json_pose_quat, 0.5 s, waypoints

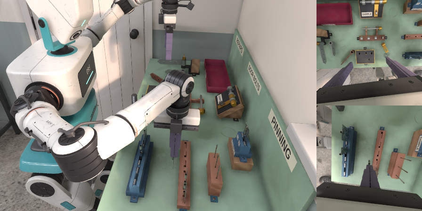R 461 -242 980, 0 0 -100, 99 -11 0, 1. L 449 232 1134, 0 0 -100, 0 -100 0, 128. Base. Camera 401 -770 1545, 1 81 -58, 100 0 2
{"right": {"position": [0.461, -0.242, 0.980], "rotation": [0.002, 0.746, 0.666, 0.001], "gripper": 0.001}, "left": {"position": [0.449, 0.232, 1.134], "rotation": [0.000, 1.000, 0.000, 0.000], "gripper": 0.128}, "base": [0.000, 0.000, 0.000]}

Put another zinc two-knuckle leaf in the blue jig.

{"right": {"position": [0.357, -0.225, 0.994], "rotation": [0.000, 0.746, 0.666, 0.000]}, "left": {"position": [0.449, 0.231, 1.134]}}
